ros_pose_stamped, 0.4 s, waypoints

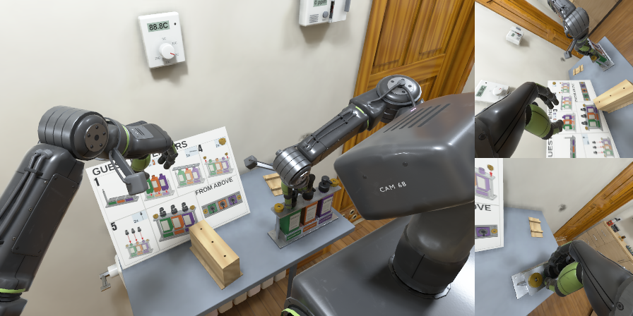R 404 -108 1047, -1 0 -100, 63 -77 -1, 28, tips 14 25 124, 24 68 125, 6 69 125, -10 42 56, -22 42 51. L 443 224 1268, 43 0 -90, -30 94 -14, 31, tips 15 -24 124, 24 -70 125, 6 -70 125, -10 -40 66, -21 -39 60. Base. Camera -63 295 1625, 73 -37 -58, -48 -87 -4
right_pose: {position: {x: 0.4037, y: -0.1081, z: 1.0475}, orientation: {x: -0.942, y: -0.336, z: 0.002, w: 0.003}}
right_gripper: {position: 0.0282}
right_thumb: {thumb_x: 0.0143, thumb_y: 0.0251, thumb_z: 0.1242}
right_index: {index_x: 0.0242, index_y: 0.0676, index_z: 0.1251}
right_middle: {middle_x: 0.0063, middle_y: 0.0691, middle_z: 0.1246}
right_ring: {ring_x: -0.0103, ring_y: 0.0422, ring_z: 0.0560}
right_little: {little_x: -0.0219, little_y: 0.0418, little_z: 0.0507}
left_pose: {position: {x: 0.4425, y: 0.2243, z: 1.2676}, orientation: {x: -0.164, y: 0.961, z: -0.035, w: 0.218}}
left_gripper: {position: 0.0310}
left_thumb: {thumb_x: 0.0154, thumb_y: -0.0239, thumb_z: 0.1239}
left_index: {index_x: 0.0237, index_y: -0.0703, index_z: 0.1251}
left_middle: {middle_x: 0.0063, middle_y: -0.0696, middle_z: 0.1252}
left_ring: {ring_x: -0.0097, ring_y: -0.0398, ring_z: 0.0664}
left_little: {little_x: -0.0213, little_y: -0.0389, little_z: 0.0596}
base: {forward: 0.0000, left: 0.0000, turn_left: 0.000}

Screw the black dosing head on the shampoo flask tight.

right_pose: {position: {x: 0.4020, y: -0.1083, z: 1.0546}, orientation: {x: -0.769, y: -0.639, z: 0.003, w: 0.004}}
right_gripper: {position: 0.0440}
right_thumb: {thumb_x: 0.0148, thumb_y: 0.0172, thumb_z: 0.1242}
right_index: {index_x: 0.0242, index_y: 0.0766, index_z: 0.1251}
right_middle: {middle_x: 0.0063, middle_y: 0.0758, middle_z: 0.1247}
right_ring: {ring_x: -0.0103, ring_y: 0.0400, ring_z: 0.0644}
right_little: {little_x: -0.0211, little_y: 0.0391, little_z: 0.0571}
left_pose: {position: {x: 0.4424, y: 0.2240, z: 1.2679}, orientation: {x: -0.164, y: 0.961, z: -0.034, w: 0.218}}
left_gripper: {position: 0.0315}
left_thumb: {thumb_x: 0.0152, thumb_y: -0.0237, thumb_z: 0.1239}
left_index: {index_x: 0.0231, index_y: -0.0700, index_z: 0.1252}
left_middle: {middle_x: 0.0063, middle_y: -0.0694, middle_z: 0.1251}
left_ring: {ring_x: -0.0097, ring_y: -0.0397, ring_z: 0.0664}
left_little: {little_x: -0.0213, little_y: -0.0398, little_z: 0.0589}
base: {forward: -0.0001, left: 0.0000, turn_left: 0.000}
